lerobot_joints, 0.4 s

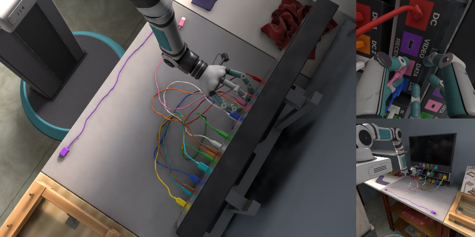R joints -17 80 89 19 -70 34, 757 131 154, 99 -3 -16, 11 -62 78, 49, tips 0 -32 147, 33 -10 147, 19 26 147, -19 27 146, -31 -10 147. Torso joints 875. Base. Camera 748 -244 1274, -11 19 -98, 85 53 1
{"j1.pos": -16.9, "j2.pos": 79.9, "j3.pos": 89.3, "j4.pos": 19.2, "j5.pos": -70.5, "j6.pos": 34.4, "grip.pos": 31, "thumb_x.pos": 0.0, "thumb_y.pos": -32.5, "thumb_z.pos": 146.9, "index_x.pos": 32.6, "index_y.pos": -9.7, "index_z.pos": 147.2, "middle_x.pos": 19.1, "middle_y.pos": 26.2, "middle_z.pos": 146.7, "ring_x.pos": -19.3, "ring_y.pos": 26.5, "ring_z.pos": 146.2, "little_x.pos": -31.3, "little_y.pos": -10.1, "little_z.pos": 146.8, "t1.pos": 875.3, "forward.pos": 0.0, "left.pos": 0.0, "turn_left.pos": 0.0}

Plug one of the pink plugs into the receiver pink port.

{"j1.pos": -16.8, "j2.pos": 78.7, "j3.pos": 90.3, "j4.pos": 19.1, "j5.pos": -69.6, "j6.pos": 34.3, "grip.pos": 31, "thumb_x.pos": 0.0, "thumb_y.pos": -32.7, "thumb_z.pos": 147.5, "index_x.pos": 31.0, "index_y.pos": -9.7, "index_z.pos": 147.0, "middle_x.pos": 19.3, "middle_y.pos": 26.2, "middle_z.pos": 146.6, "ring_x.pos": -19.3, "ring_y.pos": 26.7, "ring_z.pos": 146.2, "little_x.pos": -30.8, "little_y.pos": -9.8, "little_z.pos": 146.6, "t1.pos": 875.3, "forward.pos": -0.1, "left.pos": 0.0, "turn_left.pos": 0.0}
